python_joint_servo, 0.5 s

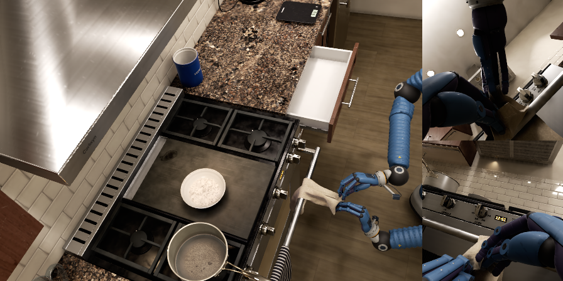R joints 33 21 -55 92 -52 -66 111, 841 -75 751, 84 4 -55, 49 -49 72, 0, tips 12 41 142, 24 44 142, 6 51 145, -11 42 138. L joints 40 7 -51 40 11 69 19, 864 -68 699, 63 -78 5, 15 6 -99, 0, tips 9 -36 143, 16 -45 143, 5 -49 145, -11 -42 138. Torso joints 367. Camera 1418 565 2310, -9 -61 -79, -92 36 -17
right.servo_j([0.567, 0.367, -0.953, 1.609, -0.901, -1.158, 1.934])
right.gripper.move(0.000)
right.move_thumb(0.012, 0.041, 0.142)
right.move_index(0.024, 0.044, 0.142)
right.move_middle(0.006, 0.051, 0.145)
right.move_ring(-0.011, 0.042, 0.138)
left.servo_j([0.707, 0.123, -0.898, 0.705, 0.187, 1.204, 0.340])
left.gripper.move(0.000)
left.move_thumb(0.009, -0.036, 0.143)
left.move_index(0.016, -0.045, 0.143)
left.move_middle(0.005, -0.049, 0.145)
left.move_ring(-0.011, -0.042, 0.138)
torso.move(0.367)

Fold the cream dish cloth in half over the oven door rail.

right.servo_j([0.570, 0.367, -0.971, 1.593, -0.926, -1.165, 1.955])
right.move_thumb(0.018, 0.069, 0.137)
right.move_index(0.019, 0.032, 0.134)
right.move_middle(0.005, 0.036, 0.138)
right.move_ring(-0.011, 0.041, 0.138)
left.servo_j([0.722, 0.088, -0.895, 0.624, 0.186, 1.273, 0.335])
left.move_thumb(0.017, -0.066, 0.138)
left.move_index(0.018, -0.028, 0.134)
left.move_middle(0.005, -0.036, 0.138)
left.move_ring(-0.011, -0.043, 0.138)
